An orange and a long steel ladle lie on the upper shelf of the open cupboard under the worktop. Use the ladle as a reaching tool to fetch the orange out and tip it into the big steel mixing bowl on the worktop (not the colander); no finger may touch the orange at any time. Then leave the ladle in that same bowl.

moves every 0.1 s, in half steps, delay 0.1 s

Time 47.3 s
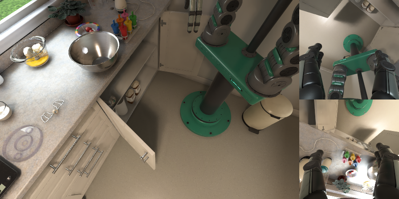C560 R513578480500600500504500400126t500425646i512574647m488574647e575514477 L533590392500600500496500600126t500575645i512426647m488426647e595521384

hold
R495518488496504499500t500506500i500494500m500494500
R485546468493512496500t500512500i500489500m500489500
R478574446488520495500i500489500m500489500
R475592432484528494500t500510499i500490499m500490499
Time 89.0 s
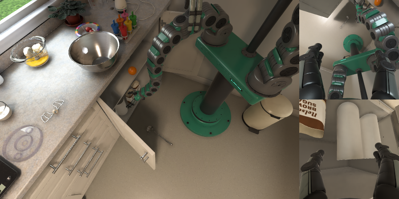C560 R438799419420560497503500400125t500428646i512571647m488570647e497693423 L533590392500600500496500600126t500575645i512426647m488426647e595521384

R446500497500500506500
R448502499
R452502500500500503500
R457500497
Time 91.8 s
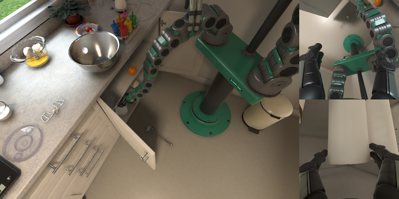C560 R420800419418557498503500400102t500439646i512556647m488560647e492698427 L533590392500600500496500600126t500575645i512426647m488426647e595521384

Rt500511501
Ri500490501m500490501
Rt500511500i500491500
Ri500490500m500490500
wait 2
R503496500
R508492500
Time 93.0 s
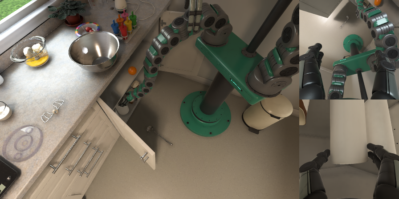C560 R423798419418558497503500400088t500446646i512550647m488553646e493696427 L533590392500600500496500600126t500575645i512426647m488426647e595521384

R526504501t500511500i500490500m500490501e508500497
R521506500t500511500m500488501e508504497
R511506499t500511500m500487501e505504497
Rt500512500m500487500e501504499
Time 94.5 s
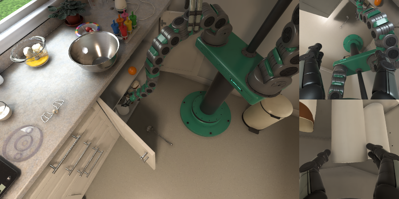C560 R428800419418557498503500400101t500441646i512555647m488561647e495697427 L533590392500600500496500600126t500575645i512426647m488426647e595521384

Rt500494500m500503500
hold
hold
Rm500499500
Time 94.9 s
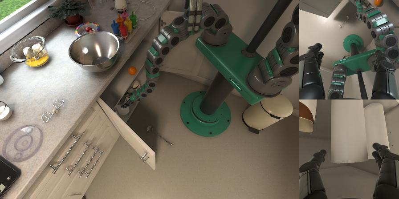C560 R428800419418557498503500400116t500433646i512565647m488567647e495697427 L533590392500600500496500600126t500575645i512426647m488426647e595521384

hold
R494500500500498494500
R489498501500498492500
R482496502501500490500
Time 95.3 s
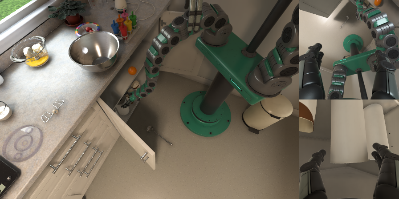C560 R427800419420559497504500400116t500432646i512565647m488566647e494697427 L533590392500600500496500600126t500575645i512426647m488426647e595521384

R482496502501500490500
R483498501499500489500
R487498502500500492500
hold
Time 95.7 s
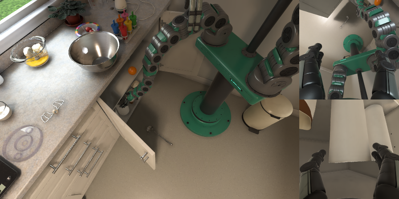C560 R424800419424564497504500400116t500432646i512565647m488566647e491693428 L533590392500600500496500600126t500575645i512426647m488426647e595521384

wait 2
Rt500505500i500496500m500496500
hold
Rm500496500
Rt500503500i500497500m500496500
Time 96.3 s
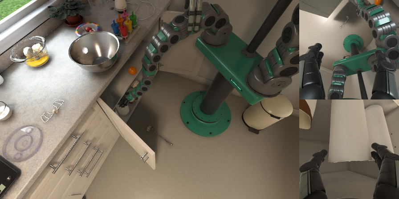C560 R424799419424565497504500400108t500437646i512562647m488562647e490692428 L533590392500600500496500600126t500575645i512426647m488426647e595521384

Ri500497500m500496500
Ri500497500m500501500
Rt500502500i500497500m500502500
R500500500t500503500i500496500
hold
Rt500500499i500501500
Rt500503500i500498500m500497500
Rt500508501i500494501m500493501
Rt500511502i500491501m500491502
Rt500510501
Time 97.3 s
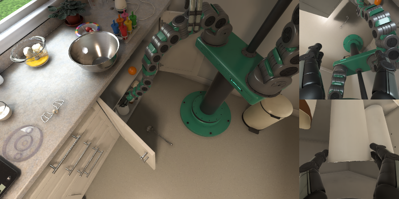C560 R424799419424565497504500400100t500442646i512557647m488560647e490692428 L533590392500600500496500600126t500575645i512426647m488426647e595521384

Rt500511501i500491501m500491501
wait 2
Ri500491500
hold
Rt500505500i500496500m500496500
Rt500499500i500501500m500501500
Ri500502500m500502500
Rt500498500i500503500m500503500
Rt500497500i500503500m500503500
Rt500497500i500504500m500503500
Rt500493500i500507500m500506500
Rt500493500i500507500m500504500
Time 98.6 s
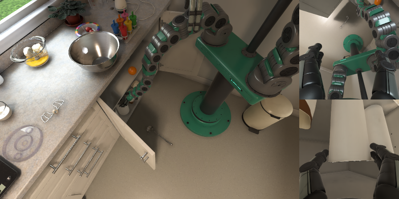C560 R424799419424565497504500400104t500440646i512559647m488562647e490692428 L533590392500600500496500600126t500575645i512426647m488426647e595521384

hold
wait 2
Rt500500499
hold
hold
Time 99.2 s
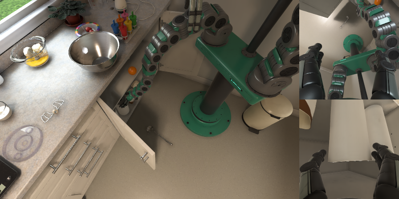C560 R424799419424565497504500400115t500433646i512565647m488566647e490692428 L533590392500600500496500600126t500575645i512426647m488426647e595521384

R496500499
R490502499500500506500
R487502499499502510500
R486502498501502511500
R489500498500500508500
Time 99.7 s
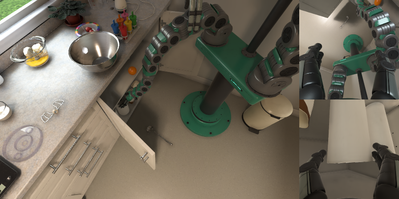C560 R422800419422562498503500400115t500433645i512565647m488566647e491696428 L533590392500600500496500600126t500575645i512426647m488426647e595521384

hold
R499500501
hold
Rt500503500i500498499m500499499
Rt500505500i500496499m500496499
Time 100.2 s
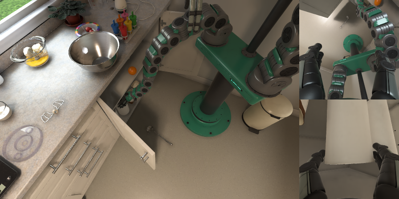C560 R420800419420560498503500400113t500435645i512564647m488565647e491697428 L533590392500600500496500600126t500575645i512426647m488426647e595521384

Rt500505500
Rt500504500i500495500m500495500
Rt500498500i500494500m500499500
Ri500498501
Rt500504501i500497501m500495501
Rt500510502i500493501m500492501
R500500500t500513502i500490501m500489502
hold
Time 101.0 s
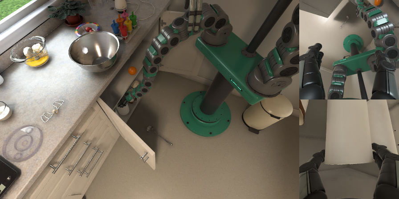C560 R421800419420560498503500400106t500437645i512559647m488561646e491697428 L533590392500600500496500600126t500575645i512426647m488426647e595521384

Rt500513501i500489501m500489501
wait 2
R503500500m500490501
R508500500
R514500499498500496500
R521498500500500492500
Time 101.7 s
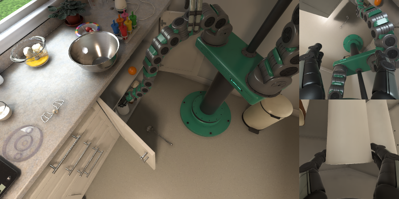C560 R421800419420560498503500400100t500440646i512556647m488558646e491696428 L533590392500600500496500600126t500575645i512426647m488426647e595521384

R528496501501500487500t500512501i500490500m500489501
R533496500502500486500
R534498501501502484500
R534498501499502483500
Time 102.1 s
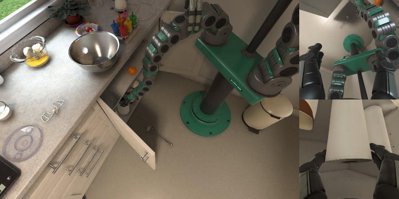C560 R427799419424565498503500400098t500441646i512555647m488556647e491691426 L533590392500600500496500600126t500575645i512426647m488426647e595521384

R534500501500500482500
R534500501502500480500
R534502501500500482500
R534502501500500482500
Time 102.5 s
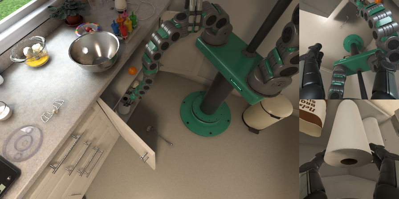C560 R434798419432574498503500400096t500441646i512554647m488555647e491684425 L533590392500600500496500600126t500575645i512426647m488426647e595521384

R531504501500500482500
R527504500501500484500
R521504500499500489500
R516504501500500492500
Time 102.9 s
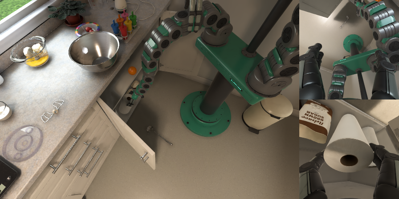C560 R440799419441581498503500400095t500442646i512553647m488555647e490680424 L533590392500600500496500600126t500575645i512426647m488426647e595521384

hold
hold
Rt500513500i500489500m500490500
hold
Rt500515500i500487500m500488500
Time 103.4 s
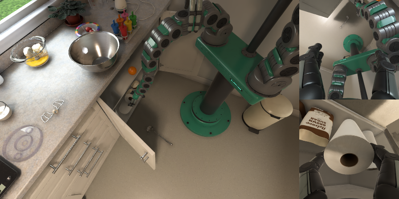C560 R443799420444583498503500400093t500443645i512553646m488554646e490679424 L533590392500600500496500600126t500575645i512426647m488426647e595521384

R500500500t500517501i500486501m500487501
Rt500518501i500485501
R499496499
R499492499i500486500
R499488499
R497486497
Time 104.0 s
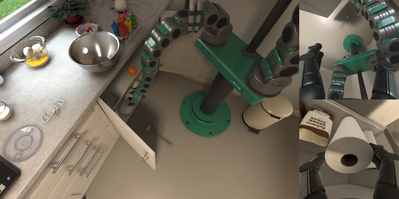C560 R443798419444583498503500400090t500445646i512552647m488552647e490678424 L533590392500600500496500600126t500575645i512426647m488426647e595521384

R497486495
R497486495
hold
hold
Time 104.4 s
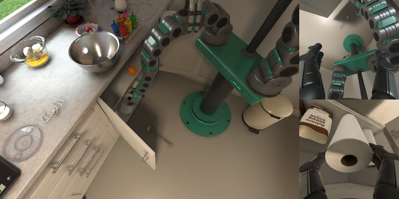C560 R442796418444583498503500400090t500445646i512551647m488552647e490676423 L533590392500600500496500600126t500575645i512426647m488426647e595521384

R501500499
hold
hold
hold
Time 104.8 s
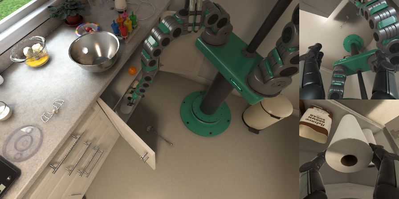C560 R442796418444583498503500400089t500445646i512551647m488552647e490675423 L533590392500600500496500600126t500575645i512426647m488426647e595521384

hold
hold
hold
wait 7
R518496498500498500500
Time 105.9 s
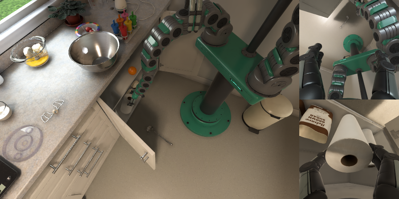C560 R442796418444583498503500400089t500445646i512551647m488552647e490675423 L533590392500600500496500600126t500575645i512426647m488426647e595521384

R536494492500496497500
R553492488501496496500
R557492484501494496500
R562494475501488496500
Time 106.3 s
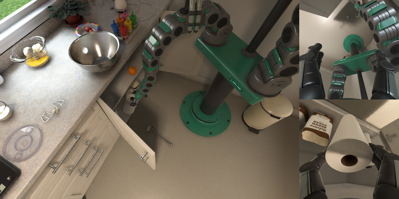C560 R450794416446584497506500400089t500445646i512551647m488552647e492673421 L533590392500600500496500600126t500575645i512426647m488426647e595521384

R563498468501484496500
R561500453501476496500
R556502443501470496500
R553508437500464497500
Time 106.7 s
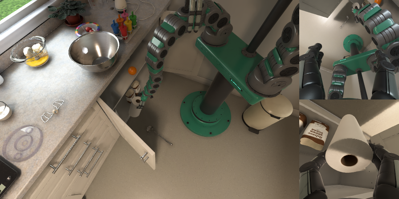C560 R464794407450586489522501403089t500445646i512551647m488552647e500671413 L533590392500600500496500600126t500575645i512426647m488426647e595521384

R549512433500462497500
R544516432500464497500
R543520428500466500500
R536526430500470500500
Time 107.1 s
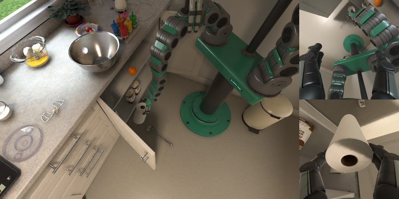C560 R473797395455587479543501410089t500445646i512551647m488552647e504673409 L533590392500600500496500600126t500575645i512426647m488426647e595521384

R528530429499474499500
R523534429499480499500
R522536434499482499500
R518530444500486500500
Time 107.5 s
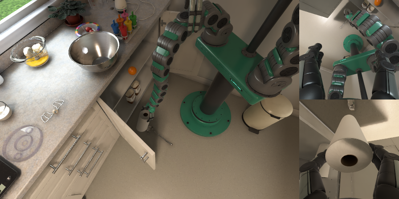C560 R479804380459587471558501419089t500445646i512551647m488552647e507679405 L533590392500600500496500600126t500575645i512426647m488426647e595521384

R510522458499490501500
R509514478
Re499508510
R500498500
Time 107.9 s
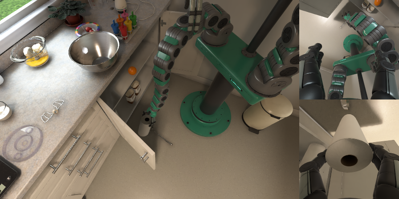C560 R481808372461587469563501422089t500445646i512551647m488552647e509685401 L533590392500600500496500600126t500575645i512426647m488426647e595521384

hold
hold
hold
R500500500500498500500
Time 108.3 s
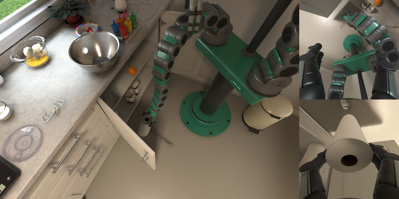C560 R481808372461586469563501422089t500445646i512551647m488552647e509685402 L533590392500600500496500600126t500575645i512426647m488426647e595521384

R485514492499498499500
R462538480499500499500
R459554480
R486560495
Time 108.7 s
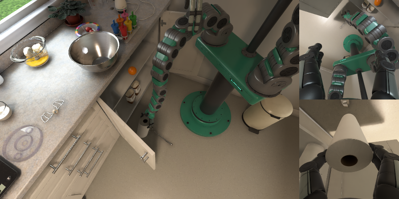C560 R476813370461587468563500423089t500445646i512551647m488552647e507689403 L533590392500600500496500600126t500575645i512426647m488426647e595521384

R505548507
R515534510
R518522510
R516512512
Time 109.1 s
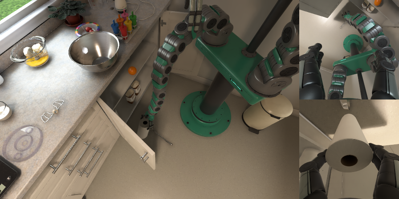C560 R477822371462587468563500423089t500445646i512551647m488551647e507699405 L533590392500600500496500600126t500575645i512426647m488426647e595521384

R515508510500500500500
R512506511501500499500
R515506510503500497500
R515506513504500496500
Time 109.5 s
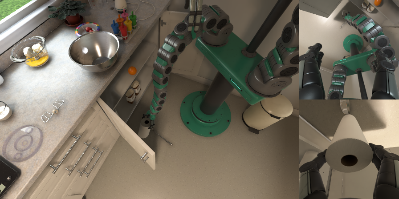C560 R480824373462587469563500423089t500445646i512551647m488551647e508701406 L533590392500600500496500600126t500575645i512426647m488426647e595521384

R516506512504500496500
R515506513504500496500
R516508515504500496500
R516508515502500494500
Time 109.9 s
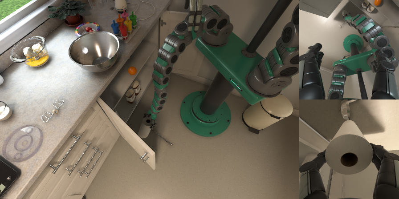C560 R483825376465589471563500423089t500445646i512551647m488552647e508701406 L533590392500600500496500600126t500575645i512426647m488426647e595521384

R518508513
R518506516503500497500
R518504513
R510500509503500497500
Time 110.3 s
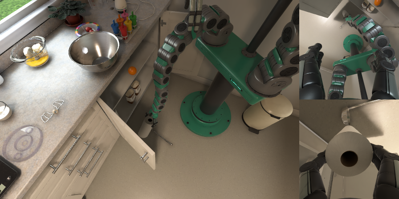C560 R487827379466590472563500423088t500446646i512551647m488552647e509701407 L533590392500600500496500600126t500575645i512426647m488426647e595521384

R504500504503500497500
hold
hold
hold
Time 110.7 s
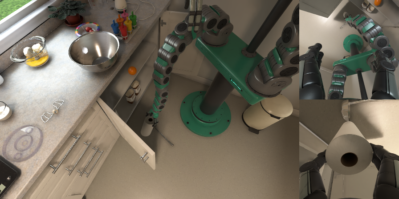C560 R488827379468591473563500423088t500446646i512551647m488551647e509701407 L533590392500600500496500600126t500575645i512426647m488426647e595521384

R504500504
R512502508
R518504513
R521504516
R525504517
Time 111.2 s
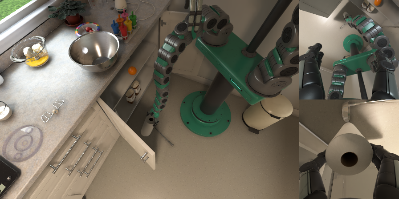C560 R490827381468591473563500423088t500446646i512551647m488552647e510701407 L533590392500600500496500600126t500575645i512426647m488426647e595521384

R528504517
R529504518
R527502518
R525502520
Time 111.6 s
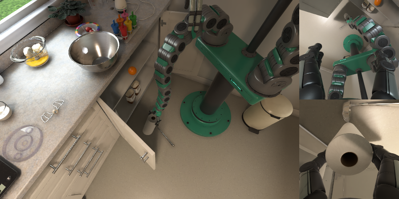C560 R495828384468591473563500423088t500446646i512551647m488551647e511702408 L533590392500600500496500600126t500575645i512426647m488426647e595521384

R524502518
R524500518
R521500516
R518500513
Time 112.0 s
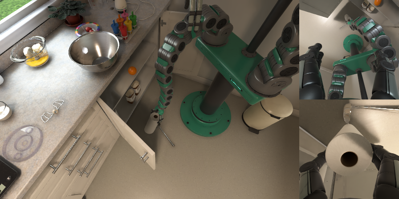C560 R500828389467591473563500423088t500446646i512551647m488551647e514703410 L533590392500600500496500600126t500575645i512426647m488426647e595521384

R515500510
R509500505
hold
hold
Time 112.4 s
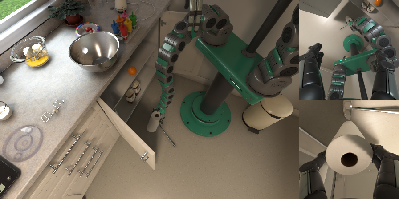C560 R503829390468591473563500423088t500446646i512551647m488551647e514703410 L533590392500600500496500600126t500575645i512426647m488426647e595521384

hold
hold
hold
hold
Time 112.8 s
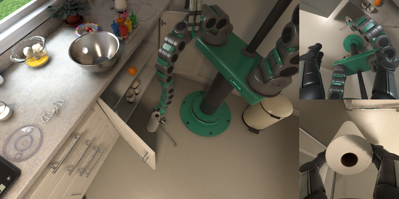C560 R503829390468591473563500423088t500446646i512551647m488551647e514703410 L533590392500600500496500600126t500575645i512426647m488426647e595521384

hold
Rt500515500i500486501m500490500
hold
hold
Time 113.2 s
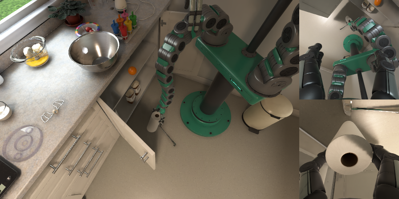C560 R503829390468591473563500423088t500446646i512551647m488551647e514703410 L533590392500600500496500600126t500575645i512426647m488426647e595521384

hold
hold
hold
hold
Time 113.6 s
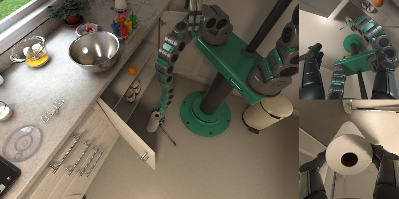C560 R503829390468591473563500423088t500446646i512551647m488551647e514703410 L533590392500600500496500600126t500575645i512426647m488426647e595521384

hold
hold
hold
R501484501 L481530488503498497500t500495500i500505500m500505500
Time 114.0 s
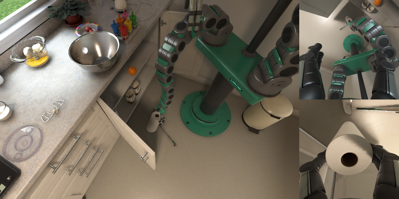C560 R503829390468591473563500423088t500446646i512551647m488551647e514703410 L533590392500600500496500600126t500575645i512426647m488426647e595521384

R501468501 L462564477502494494500t500489500i500511500m500511500
R501456499500504500500 L444596466505492491500t500488500i500512500m500512500
R505452497503508497500 L435610461508490494500t500490500i500511500m500511500
R510454498504512496500 L430618459510490495500t500492500i500511500m500511500
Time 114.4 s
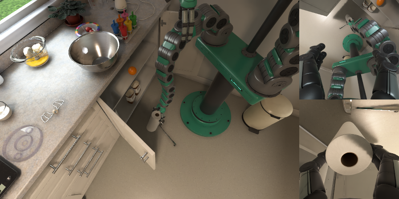C560 R503823390468591473563500422088t500446646i512550647m488551647e515698408 L526601388504600502493498600113t500566646i512436647m488436647e586526381

R515460498505518491500 L432620456508490497500t500494500i500511500m500511500
R520470496506524490500 L434624457510490498500t500495500i500511500m500511500
R519474493506528490500 L441626455508488500500t500494500i500511500m500511500
R521480495506530490500 L445628459508488500500t500493500i500511500m500511500
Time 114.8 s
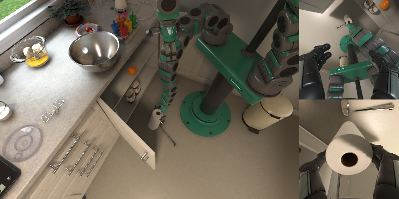C560 R507814390470594482551499414088t500446646i512550647m488551647e520686397 L511629378509599511485491598090t500557646i512450647m488450647e563543369

R521486500506530490500 L455628460508488500500t500492500i500511500m500511500
R517492502505532491500 L462636461508488500500t500492500i500511500m500511500
R513494503504534493500 L471636463507490501500t500491500i500505500m500505500
R513494506501536493500 L477638466507492501500t500491500i500505500m500505500
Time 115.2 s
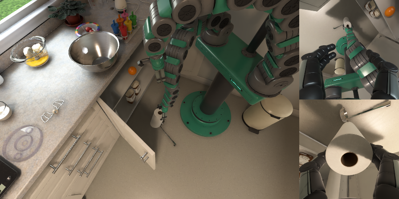C560 R510812390473596490533500406088t500446646i512550647m488551647e523682392 L503652371510598517477486596071t500549646i512460647m488460647e552555362

R512494505500536494500 L487638467507492501500t500491500
R510496506500536494500 L500640470507490498500t500496500
R512496505501534493500 L508642473507492498500t500496499i500506499m500506499
R513496506501534493500 L518640476506492500500i500501500m500501500
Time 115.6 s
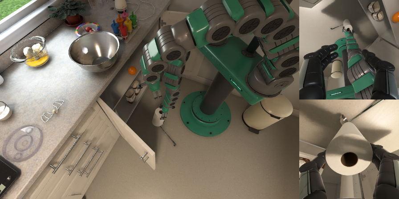C560 R513811392476597497508499400088t500446646i512550647m488551647e525681388 L500681365511597523471481594058t500539646i512465647m488465647e541574353

R513496506501534493500 L524642476506492500500t500496499i500502499m500502499e480598453
R512496508501534496500 L530638478504492498500i500498500m500498500
R509498508501534496500 L534638480504492498500t500498500
R512500508500536494500 L540636482503492500500
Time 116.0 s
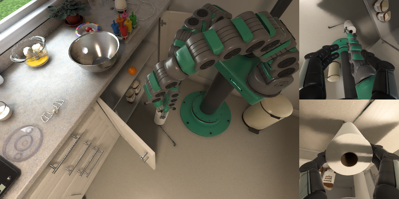C560 R516811393480598503483500401088t500446646i512550647m488551647e525679386 L504710360512595528466478591052t500536645i512467646m488467646e536594343

R512502511500536494500 L542636483501490501500
R511504512500536497500 L546636485500490500500
R511504512499534499500 L547636483500490500500
R511504512499534499500 L550636483497490500500
